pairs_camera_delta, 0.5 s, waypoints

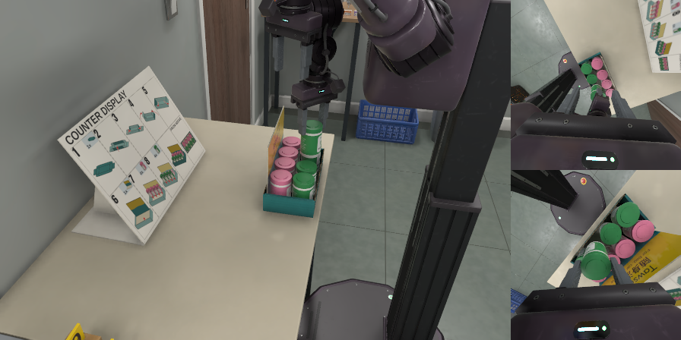R 146 -111 1111, 1 82 57, -85 31 -44, 53. L 77 -217 929, 0 82 57, -72 -39 57, 60. Base. Camera 712, 0 -82 -57

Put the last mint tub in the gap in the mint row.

R: position x=-2 y=+65 z=+47 rotation rx=+0.0 ry=+0.0 rz=+0.1 grip=-7 | L: rotation rx=+0.0 ry=-0.1 rz=+0.1 | base forward=+0 left=+1 turn_left=+0.0
